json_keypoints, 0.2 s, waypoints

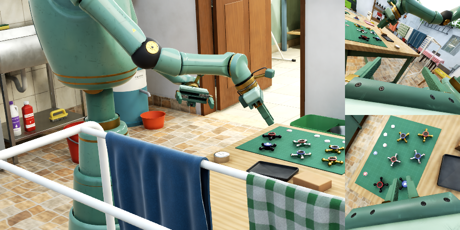R 581 -123 102, 51 0 -86, 1 -100 0, 21. L 319 156 82, 22 -97 -7, -94 -23 25, 110. Camera 552 -1871 677, -15 94 -30, 99 14 -6
{"right": {"points": [520.0, -123.3, 205.4, 580.8, -102.4, 102.0, 581.1, -143.4, 102.1]}, "left": {"points": [293.0, 272.3, 90.5, 258.2, 140.6, 98.5, 380.3, 170.5, 65.5]}}

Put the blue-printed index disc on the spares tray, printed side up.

{"right": {"points": [519.3, -122.9, 184.0, 580.1, -102.0, 80.6, 580.5, -143.0, 80.7]}, "left": {"points": [292.9, 271.4, 69.0, 258.2, 139.7, 77.1, 380.3, 169.6, 44.0]}}
